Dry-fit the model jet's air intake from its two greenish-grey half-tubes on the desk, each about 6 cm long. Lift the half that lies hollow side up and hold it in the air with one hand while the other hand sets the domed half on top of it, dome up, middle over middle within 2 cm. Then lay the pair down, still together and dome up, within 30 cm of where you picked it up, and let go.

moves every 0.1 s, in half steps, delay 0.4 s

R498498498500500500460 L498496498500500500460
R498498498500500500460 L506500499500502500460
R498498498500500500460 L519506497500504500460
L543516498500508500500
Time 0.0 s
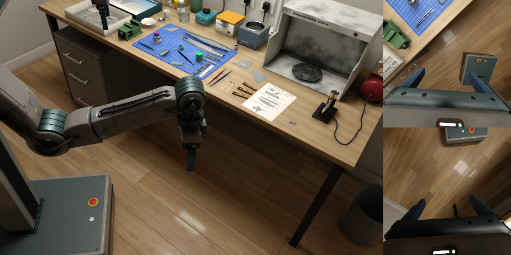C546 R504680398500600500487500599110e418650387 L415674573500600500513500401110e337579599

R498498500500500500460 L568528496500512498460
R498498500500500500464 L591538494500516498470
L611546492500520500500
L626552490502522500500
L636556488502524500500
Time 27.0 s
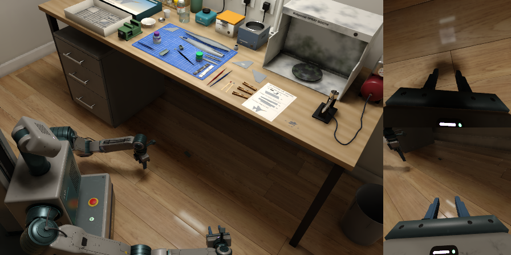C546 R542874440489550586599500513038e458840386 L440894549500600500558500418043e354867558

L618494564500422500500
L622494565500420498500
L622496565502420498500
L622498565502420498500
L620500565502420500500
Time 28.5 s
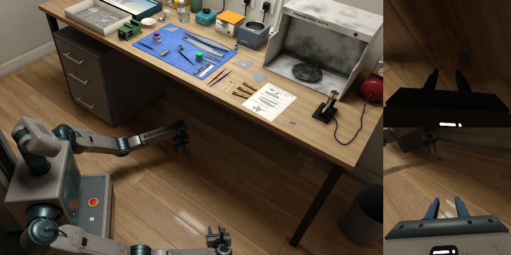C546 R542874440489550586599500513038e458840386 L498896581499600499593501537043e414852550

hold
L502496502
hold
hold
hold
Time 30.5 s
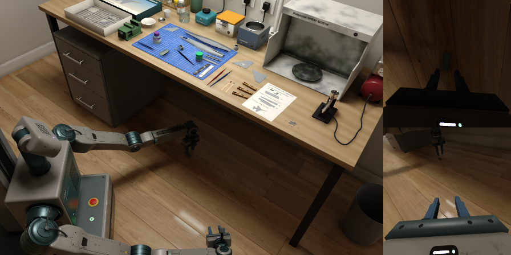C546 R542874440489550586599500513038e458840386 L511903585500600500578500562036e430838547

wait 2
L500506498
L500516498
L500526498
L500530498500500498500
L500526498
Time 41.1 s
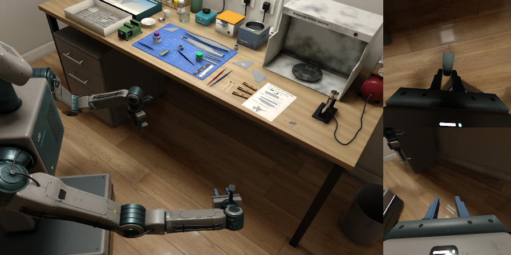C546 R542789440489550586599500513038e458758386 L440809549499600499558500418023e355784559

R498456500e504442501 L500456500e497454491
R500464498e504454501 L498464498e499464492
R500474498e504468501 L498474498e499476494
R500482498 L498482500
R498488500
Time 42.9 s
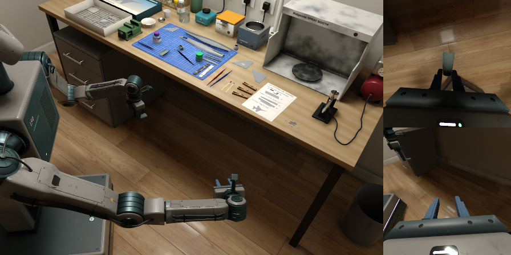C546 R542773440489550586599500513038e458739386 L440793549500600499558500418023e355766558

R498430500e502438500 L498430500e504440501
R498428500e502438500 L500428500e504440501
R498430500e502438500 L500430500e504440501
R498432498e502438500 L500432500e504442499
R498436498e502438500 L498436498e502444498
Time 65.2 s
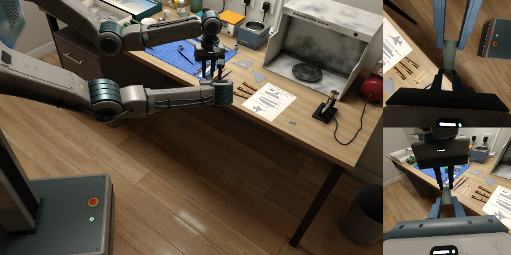C546 R525689493491548587600500510027e445647415 L523694509501600492401500487021e433652504

R496498499
hold
R498496498
R497488493
R498480487
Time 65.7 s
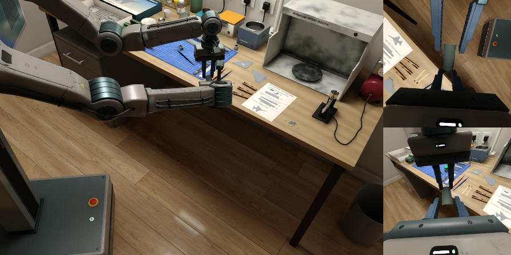C546 R525691494492548587600499510038e445646416 L523694508501600492401500487021e433652504

R499464473
R501452460 L496496499
R504444446
R503444440
R503454448
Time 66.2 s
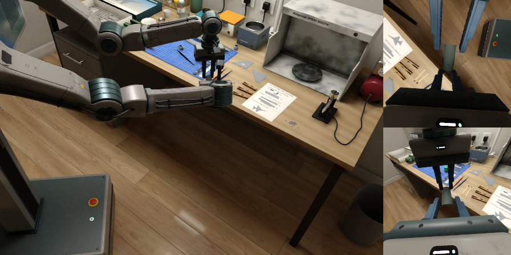C546 R525689493492548587600499510038e445647416 L523694509501600492401500487021e433652504

R501464462
hold
hold
hold
hold
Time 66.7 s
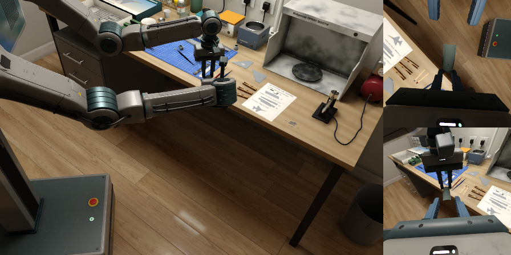C546 R526680483492548587600499510038e443651412 L523694508501600492401500487021e433652504

L493496507
L487496518500498500500
L476496540
L465498561500494500500
R498496500 L451498589500492500500
L440498607500492500500
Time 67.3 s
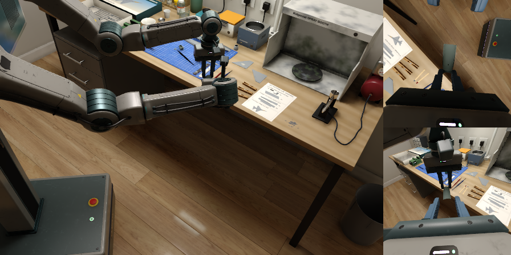C546 R526678482492548587600499510038e443652410 L523694509501600492401500487021e432652504

L431500624500490500500
L428502629500490500500
L425506631500490500500
L425508631500490500500
L425512631500490500500
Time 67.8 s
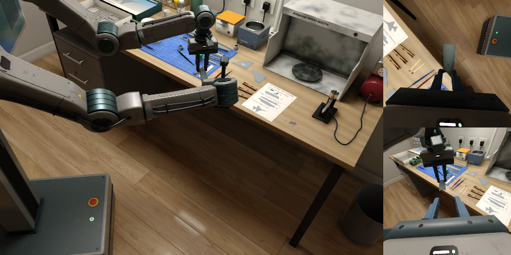C546 R527678482492548587600499510038e443652410 L516694521502600492401500483021e427657513

L425516631500490500500
L425520631500490502500
L425526631500490502500
L428530629500490500500
L428536627502488500500
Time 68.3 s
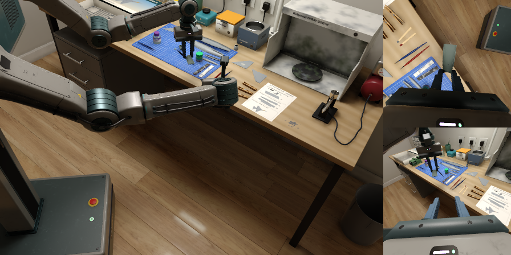C546 R526678482492548587600499510038e443651410 L502696547503600492403501477021e414662533

L429540625502488500500
L429544623502490500500
L431548622500490500500
L434548618500490500500
L443552599
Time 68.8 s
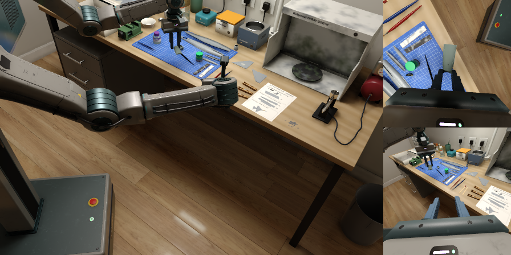C546 R526678482492548587600499510038e443651410 L487702573503600492405500470021e400660552

L453554579502494498500
L471554548
L484550523
L493540507
L498528500500500500500
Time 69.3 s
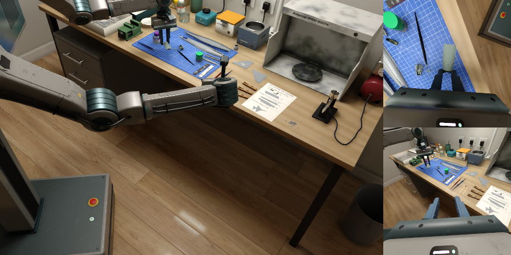C546 R526678482492548587600499510038e443651410 L474712597503600492407499463021e389656564

L498518498
L498512498
hold
hold
hold
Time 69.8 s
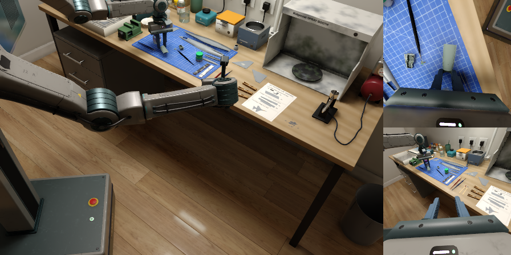C546 R527678482492548587600499510038e443651410 L470722603503600492408500462021e389656565

hold
hold
L498498498500500500510
hold
hold
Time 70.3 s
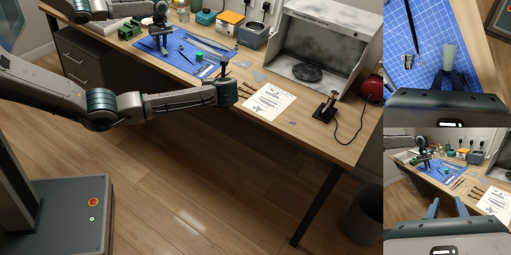C546 R526678482492548587600499510038e443651410 L470723603503600492408500462021e389656564

hold
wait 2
L498488500
R496496497 L498476500
L498452502
L495428503
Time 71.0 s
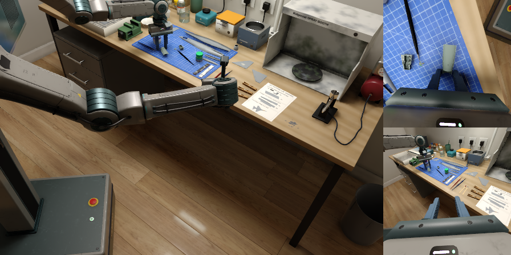C546 R526678482492548587600499510038e443651410 L470724603503600492408500462031e389656564

L495404505
L495390505
L495394505
L495412503
L496440501
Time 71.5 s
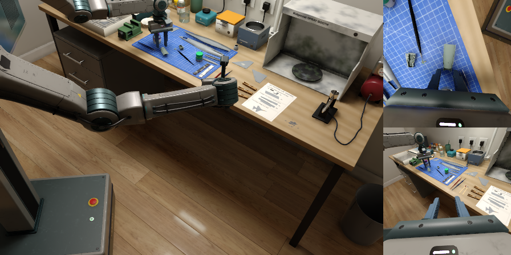C546 R526678482492548587600499510038e443652410 L470718604503600492408500462031e388655566

hold
L498484500
hold
hold
hold
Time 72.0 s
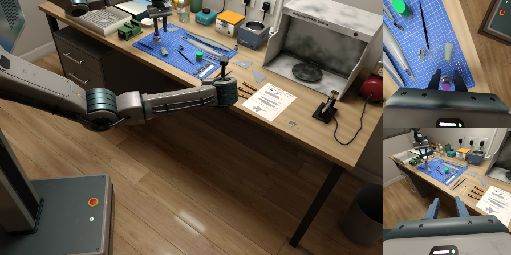C546 R526678482492548587600499510038e443652410 L470700605503600492408500462031e385651572

hold
L498496498
L499496496
hold
hold
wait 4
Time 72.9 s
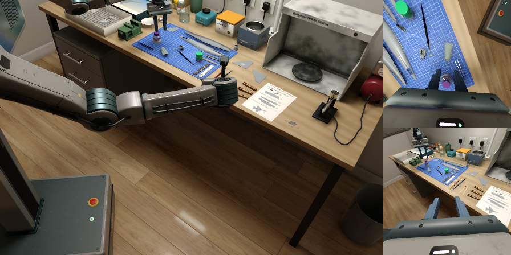C546 R526678482492548587600499510038e443652410 L470699605503600492408500462031e385650572

hold
hold
hold
hold
hold
